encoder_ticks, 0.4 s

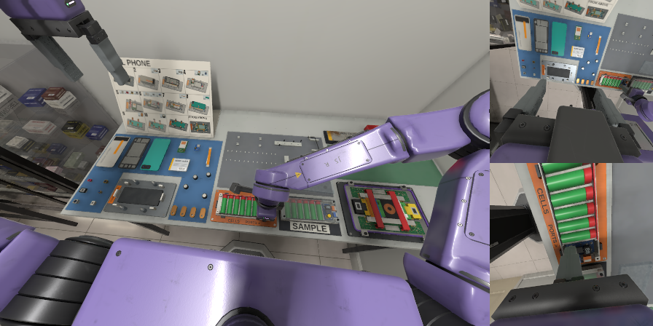R joints 118 20 63 134 79 71 -6, 275 -31 846, 0 0 -100, 100 3 0, 0. L joints 170 55 41 95 6 -143 84, 405 346 1198, 0 0 -100, 0 -100 0, 94. Torso joints 681. Base. Head 7 58. Camera 118 9 1382, 53 7 -85, 12 -99 0
3388,2280,2764,3578,2942,2860,1983,0,3979,2670,2516,3124,2113,423,3008,94,681,0,0,2048,2129,2707

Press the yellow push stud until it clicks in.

3391,2284,2769,3579,2950,2864,1977,40,3979,2669,2516,3122,2115,422,3007,94,681,0,0,2048,2129,2707
